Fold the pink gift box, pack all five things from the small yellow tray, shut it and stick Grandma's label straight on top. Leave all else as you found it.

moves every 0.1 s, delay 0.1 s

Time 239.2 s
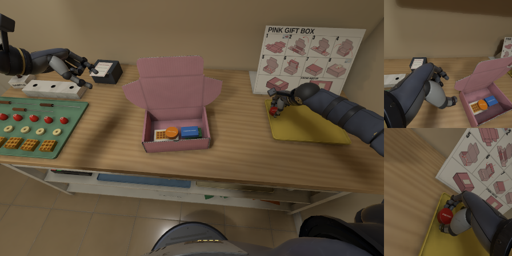C554 R600646382500600500518500598041t515516625i524572626m506573625r490540566l479540559e626581285 L429581356565576505508499400033t515486625i515421625m506456575r490460566l478461559e388595268 E492554

Rr500500497l500500497
Rt501518497i499490498m500491498r500500497
Rr500500497l501501498
Rr500500497l501501498
hold
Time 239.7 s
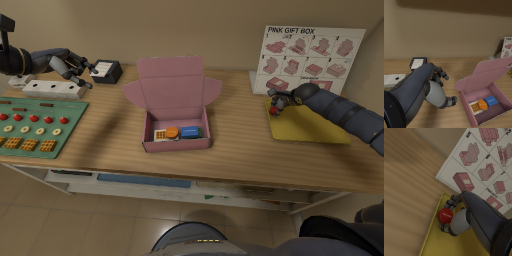C554 R600646382500600500518500598039t515518624i524571625m506572625r490540561l479540555e626581285 L429581356565576505508499400033t515486625i515421625m506456575r490460566l478461559e388595268 E492554

R500492500m500491497r500500497l500500498
R500476500
R495463497t502518496r500501498l500500498
R487459491499499500500
R475465485499497500500
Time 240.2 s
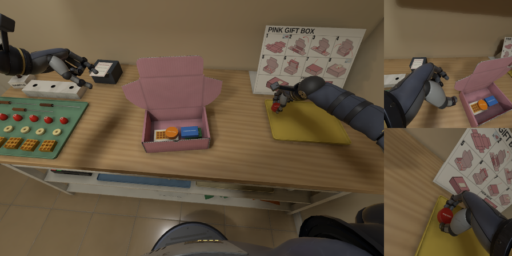C554 R599637382500600500518500598039t515518624i524571625m506572625r491540558l479540553e628578284 L429581356565576504508499400033t515486625i515421625m506456575r490460566l478461559e388595268 E492554

R464478478500496500500r499501499l500501499
R458487474500496500500e502495499
R457490473500496500500
R457490474500495500500r500501499
R456490473499495500500
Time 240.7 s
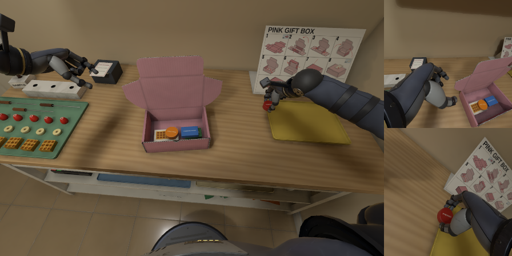C554 R580625370500600500512500599039t516518624i524571625m506572625r490541557l478541551e630574283 L429581356565576504508499400033t515486625i515421625m506456575r490460566l478461559e388595268 E492554

R456490474499496500500
R454491476499496501500
R453493480499496500500
R451495484500497500500
R449497488500497500500e471516528
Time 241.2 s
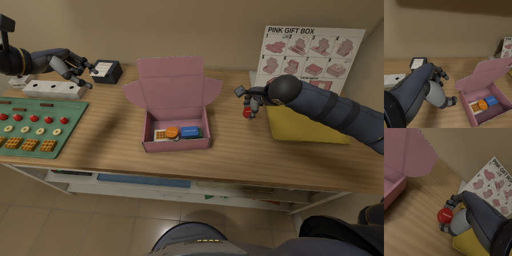C554 R556620357500600500504500600039t516518624i524571625m506572625r490542556l478542551e624580290 L429581356565576505508499400033t515486625i515421625m506456575r490460566l478461559e388595269 E492554

R448498492500497500500
R448499495499498500500
R448500496499498500500
R448500496500498500500
R448500496500498500500
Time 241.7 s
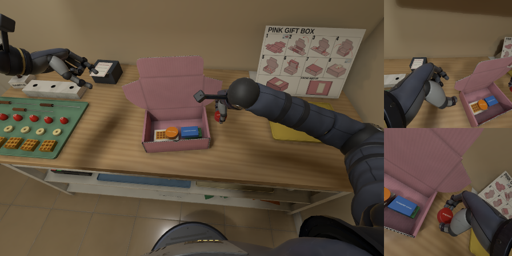C554 R528620353500600499499501600039t516518624i524571625m506572625r490542556l478542551e604589305 L429581356564576505508499400033t515486625i515421625m506456575r490460566l478461559e388595268 E492554

R448500496500498500500e454506521
R448500496501498501500e454503518
R448500496500498501500
R449500496500498500500
R449500496500498500500
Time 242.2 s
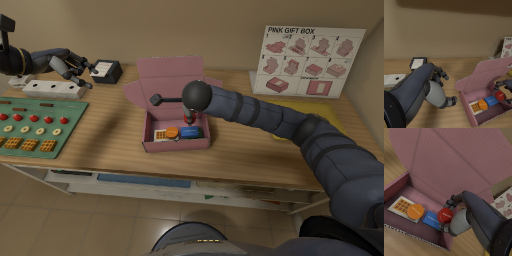C554 R499620351500600499496501600039t516518624i524571625m506572625r490542556l478542551e578593316 L429581356564576505508499400033t515486625i515421625m506456575r490460566l478461559e388595268 E492554

R449500496501498500500
R454500496e458496504
R462500497500499501500e466494503
R475499498500499501500
R489500499
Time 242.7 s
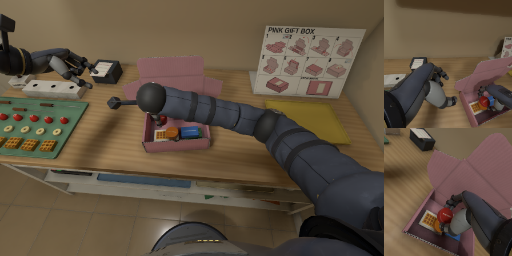C554 R474620349500600499493501600039t516518624i524571625m506572625r490542556l478542551e555592319 L429581356565576505508499400033t515486625i515421625m506456575r490460566l478461559e388595269 E492554

hold
hold
hold
hold
R500512500
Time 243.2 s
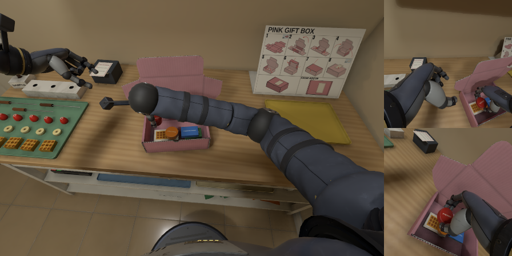C554 R471620349500600500492500600039t516518624i524571625m506572625r490542556l478542551e552591319 L429581356565576505508499400033t515486625i515421625m506456575r490460566l478461559e388595269 E492554

R500524499
R501532499
R500533500
R500529500
R500523499
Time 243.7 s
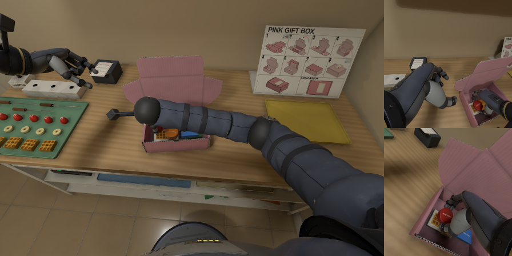C554 R471632349500600499492501600039t516518624i524571625m506572625r490542556l478542551e553597316 L429581356565576505508499400033t515486625i515421625m506456575r490460566l478461559e388595268 E492554

R501518500
R501514500
R500508500
Re501498501
hold
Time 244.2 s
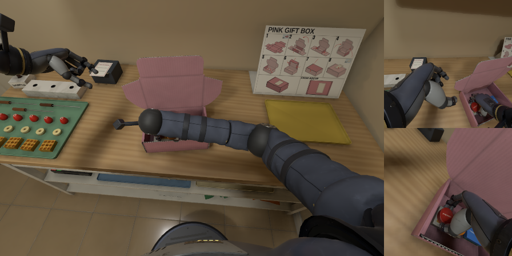C554 R471641349500600499492501600039t516518624i524571625m506572625r490542556l478542551e554601313 L429581356565576505508499400033t515486625i515421625m506456575r490460566l478461559e388595268 E492554

hold
hold
Lt500502501i501496501m500500504
Lt500510501i503487502m499496522
Lt500519500i505483501m499474543
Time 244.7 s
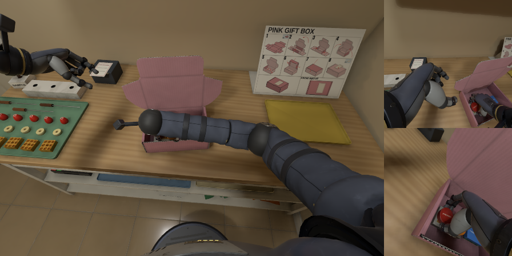C554 R471642349500600500492500600039t516518624i524571625m506572625r490542556l478542551e554600313 L429581356565576505508499400035t515488625i515418626m506456577r490460566l478461559e388595268 E492554

Lt500522498i506480498m500448544
Lt500516497i506487497m501448526
Lt500508498i504492498m501464507
Lm501482500
hold
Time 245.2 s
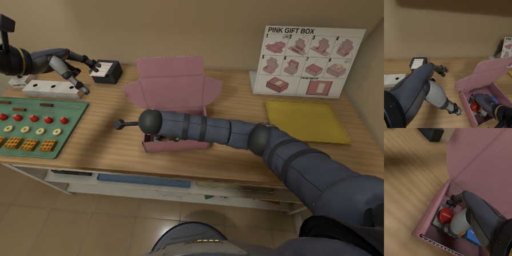C554 R471642349500600500492500600039t516518624i524571625m506572625r490542556l478542551e554600313 L429581356565576505508499400096t515512623i524394624m506399625r490460566l478461559e388595268 E492554

hold
Rt501514498i499492499m500493499r500501500 L514493505504500498500t500492501i500504501m500504500
Rt500505500i499497500m500498500 L528486511509500495500t500484501i500512501m500512500
Rt500499500i500501500m500501500r500499500 L538482515513501493500t500485501i500514501
R501497500t500498500i500502500m500502500r500499500 L541481516515501492500t500488500i500512500m500511500
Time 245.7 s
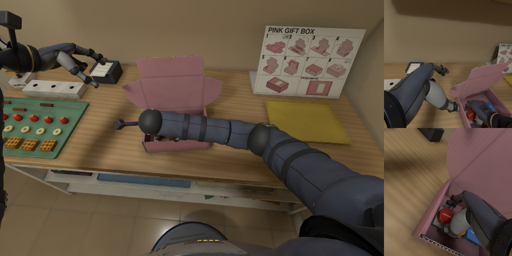C554 R471641349500600500492500600040t516517625i524572626m506572626r490543556l478542551e554600314 L437577360568572511508508401083t515501624i524403626m506402626r490460566l478461559e391597271 E492554

R500484500t500497500i500504500m500503500 L538483514513501493500t500487500i500511500m500512500
R500467500t500496500i500504500m500504500 L529487511510500494500t500487500i500511500m500512500
R502455500500499500500t500494500i500510500m500509500r500500503l500500503 L516492506506500496500t500493500i500511500m500512500
R507451500500498501500t500496500r500499504l500499503e505481512 Lt500496500i500504500m500505500
R523461502500496505500r500499507l501498506e529487509 Lt500498500i500504500m500505500
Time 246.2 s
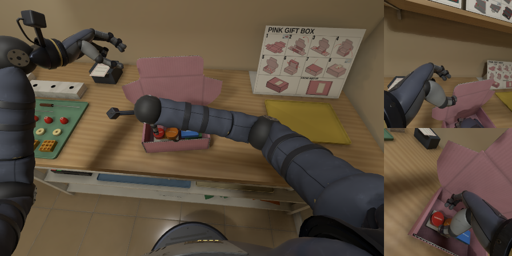C554 R472626349499600500491500600054t516511625i524580626m506580626r490542558l478541553e553596316 L452570366575562522508525403050t515485624i524421626m506419626r490460566l478461559e400602276 E492554

R541474504501493508500t499500500l500498504e554496501 L500500500t500499500m500501500
R553483506501492511500r500500504l500500503e569501492 Lt501492499i500506499m500505499r500500498l501499499
R556487506501491512500l500500502 Lt500497500i500502500m500502500r500500499l501500500
R555490505501490512500r500500502 Lt500491499i500505500m500506499r500500498l500500499
R553489505501490511500i499500500 Lt500504500i500498500m500500501r500500501l500500501
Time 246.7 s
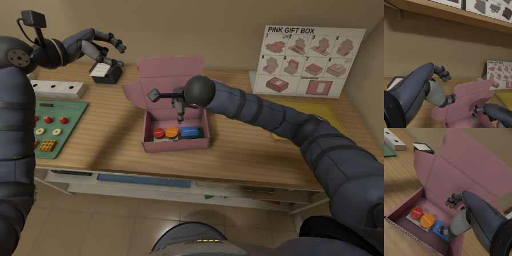C554 R495614351482598501478495597058t515510625i524583626m506583626r490541564l478540558e581593315 L452570366575562522508525403040t515479624i524425625m506424625r490460565l479461559e400602276 E492554

R553489505501491511500l500500501 Lt500504500m500499500
R554489505501491512500e565480461
R554490506501491512500e561473458
R554489507501491512500e551471458
R551488510500493513500e540472462
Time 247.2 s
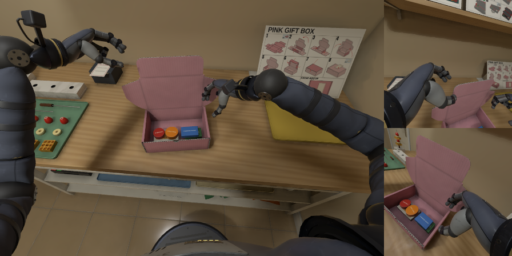C554 R523608354461592498463486592058t515510625i523583626m506583626r490541566l478539559e617585295 L452570366575562522508525403043t515482624i524424625m506424625r490460566l479461560e400603276 E492554

R545487513498496514500
R530488519495502514500
R515490523492508513500
R505491524490510511500
R501491523490511511500
